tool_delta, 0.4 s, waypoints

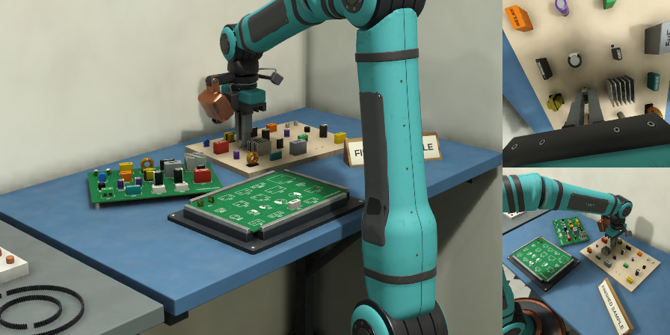R -25 567 1850, 0 100 0, 61 0 -79, 9. Base. Camera 601, 0 33 95, 100 1 0

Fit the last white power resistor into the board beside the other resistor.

R500500498500500500497 B500500500
